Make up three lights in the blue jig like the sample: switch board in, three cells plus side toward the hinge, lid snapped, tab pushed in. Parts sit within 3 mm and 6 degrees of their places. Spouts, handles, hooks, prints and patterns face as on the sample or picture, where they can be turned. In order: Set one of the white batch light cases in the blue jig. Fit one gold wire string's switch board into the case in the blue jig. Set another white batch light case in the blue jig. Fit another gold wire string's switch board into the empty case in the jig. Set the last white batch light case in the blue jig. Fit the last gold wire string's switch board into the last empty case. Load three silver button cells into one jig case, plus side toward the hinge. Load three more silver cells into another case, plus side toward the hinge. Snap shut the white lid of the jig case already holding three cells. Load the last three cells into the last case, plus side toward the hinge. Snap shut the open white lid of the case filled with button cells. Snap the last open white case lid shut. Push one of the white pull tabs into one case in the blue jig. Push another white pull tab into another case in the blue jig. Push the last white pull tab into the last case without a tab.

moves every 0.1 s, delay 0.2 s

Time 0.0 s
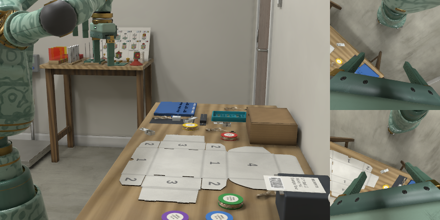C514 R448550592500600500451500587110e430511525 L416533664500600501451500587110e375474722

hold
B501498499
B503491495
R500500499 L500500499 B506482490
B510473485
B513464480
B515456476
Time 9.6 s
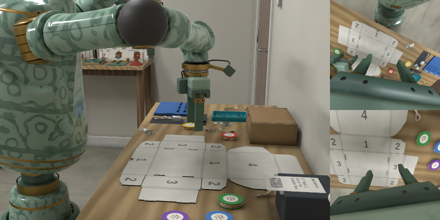C514 R522580503500600500518500402062e489512441 L489541557500600500501500600053e475480627

R546513471500493500500 L498542537500520500500
R546514471500493499500 L498542537500520500500e502541536
R546514472500493499500 L498542536501520500500
R546514472499493499500 L498542536501520500500
R545512474500494499500 L498542536500520500500
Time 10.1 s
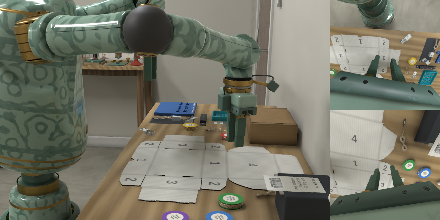C514 R547588488499600500530501405031e492516445 L488564576500600500537500593032e477501646

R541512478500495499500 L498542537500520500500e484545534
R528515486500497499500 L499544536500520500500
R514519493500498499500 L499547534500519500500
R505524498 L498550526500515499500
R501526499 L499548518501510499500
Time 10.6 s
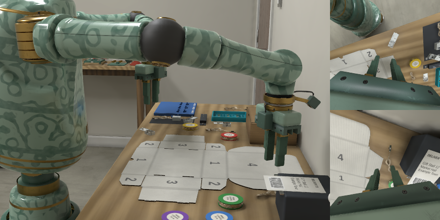C514 R564596478499600500537501407031e498522455 L487588595500600500568500574032e468524663

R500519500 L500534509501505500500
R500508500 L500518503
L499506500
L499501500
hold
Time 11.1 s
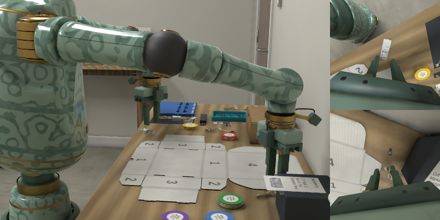C514 R564604478500600500538500407031e499527457 L487604600500600501574500567032e464535666

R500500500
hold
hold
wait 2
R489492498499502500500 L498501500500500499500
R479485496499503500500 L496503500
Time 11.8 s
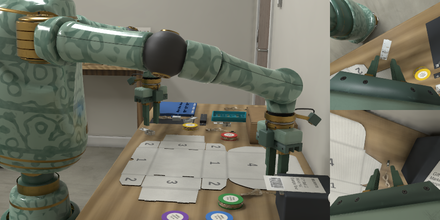C514 R564604478500600500538500407031e499527457 L487604600500600501574499567032e464534666

R475487495500504500500 L495508500
R477496495500504500500 L497512500500501500500
R485507497 L499514501
R495513499 L500513501
R499510500 L500509500
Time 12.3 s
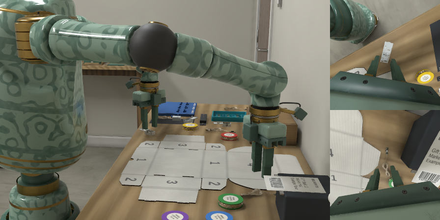C514 R554601476501600499532499405031e493523446 L485608600501600501575499566032e463538666

L500504500
hold
L499500500500500499484
hold
hold
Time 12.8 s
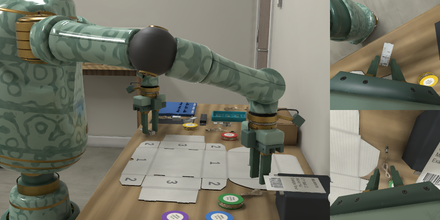C514 R554604476500600499532499405031e493525446 L485611600501600501575499566022e463539666

hold
L500498500500500500492
L500489501
L502477504
L510463513
L517455521
L519461522
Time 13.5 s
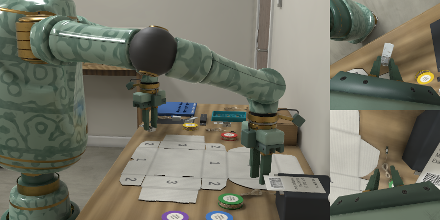C514 R554604476500600499532499405031e493525446 L486604601501600501575498566022e462533668

L516474519
L509487511
L503495504500500500500
L500499500
hold
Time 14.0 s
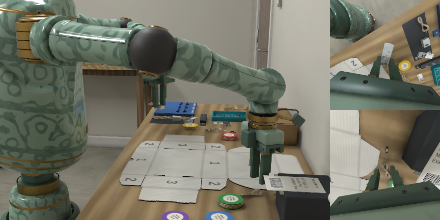C514 R554604476500600499532499405031e493525446 L494590610501600501575499566022e458526672

hold
R499501500
R499504500
R499508500
R500512500
R499514500
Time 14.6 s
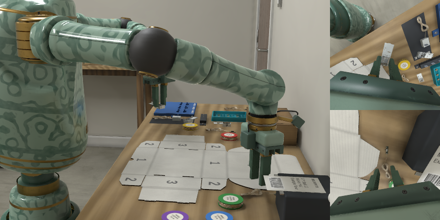C514 R554605476500600499532499405031e493525446 L494590610501600501575499566022e458526672

R499513500
R500509500
R500505500
hold
R499500500
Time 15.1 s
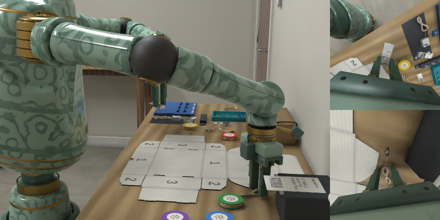C514 R554611476500600499532499405031e494529448 L494590610501600501575499566022e458526672

R499500500500499500469
hold
hold
hold
R499498500
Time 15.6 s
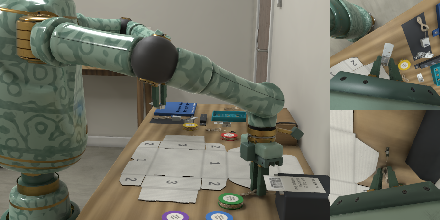C514 R554611476500600499533499406017e494529448 L494590610501600501575499566022e458526672

R499489501
R496479503
R486471510
R475469517
R465474525
R459481530
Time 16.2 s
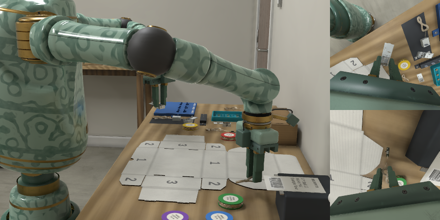C514 R548601480501600499533499406017e491522443 L494590610501600501575499566022e458526672

R456484533
R456485532
R459486530e498491498
R464488526e501492502
R475492518
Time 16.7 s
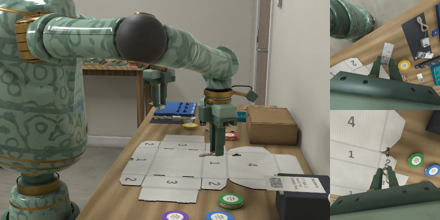C514 R527592496501600500533499406017e488517439 L494590610501600501575499566022e458526672

R487496510
hold
R499499501500500500500
hold
hold
hold
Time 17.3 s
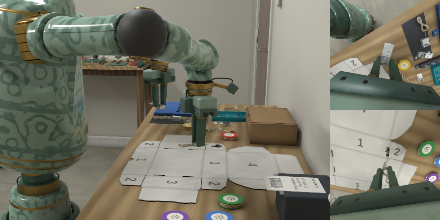C514 R520590502500600500533500406017e488516440 L494590610501600501575499566022e458526672

B501504499
B502510497
B503518495
B505525494
B506532492
B508539490
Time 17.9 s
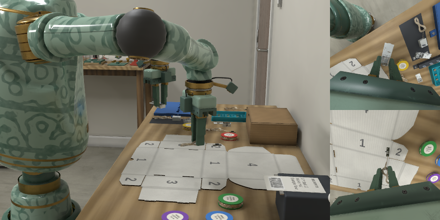C514 R520590505500600500532500405017e487516446 L494590615501600501576499565022e460526678

B509545488
B510551486
B511556485
B512560484
B513564483
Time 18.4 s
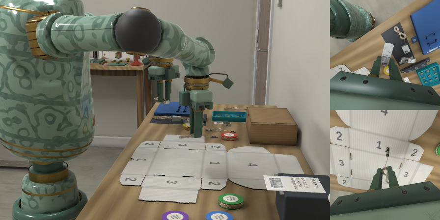C514 R520590524500600500528500404017e484516467 L499590634501600501578499562022e468526701

B514567482
B515570482
B515571482
B515572481
B515572481
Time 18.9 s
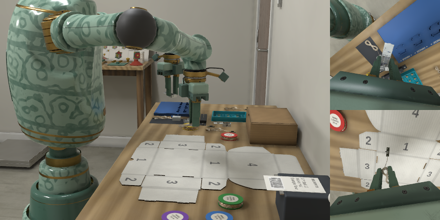C514 R521590553500600500522500402017e482516498 L508590664501600501582499557022e481526732

B514572481
B514570482
B514567482
B513564483
B512561484
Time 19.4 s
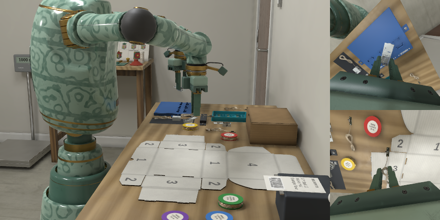C514 R524590583500600500515500401017e482516531 L519590695501600500586499551022e497526765

B512556485
B511551486
B509545488
B507539490
B506533492
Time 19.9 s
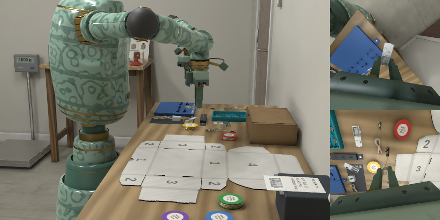C514 R529590607500600500509500400017e483516556 L529590719501600500589499546022e511526789

B505526493
B504518495
B502511497
hold
hold
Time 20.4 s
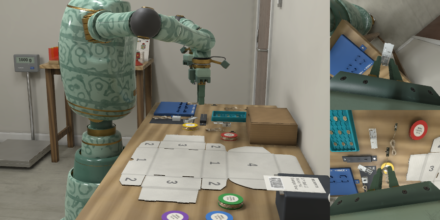C514 R531590618500600500507500400017e484516567 L535590730501600500590499544022e517526799

hold
hold
hold
hold
hold
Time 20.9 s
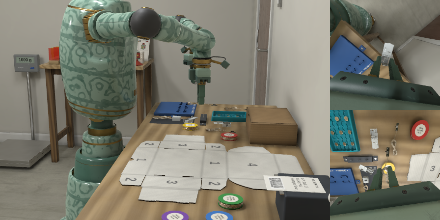C514 R531590618500600500507500400017e484516567 L535590730501600500590499544022e517526799

L499500498500503500500
L497500494500508500500
L494500487500518500500
L492500480500527500500
L491501476500532500500
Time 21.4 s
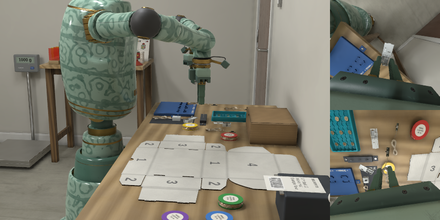C514 R531590618500600500507500400017e484516567 L534590728501600500593499536022e519526797

L490501475500534499500
L490501475500535499500
L490501475500535500500
L490501475500535500500
L489501475499535500500
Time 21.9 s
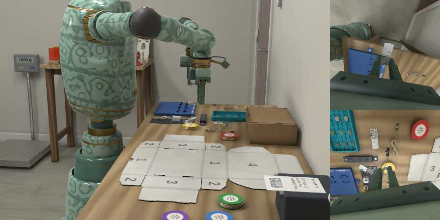C514 R531590618500600500507500400017e484516567 L530591715502600500597499476022e525530785

L490500475499535500500
L490500475500535500500
L490501475500535500500
L490501475500535500500
L490501475500534500500e504513473
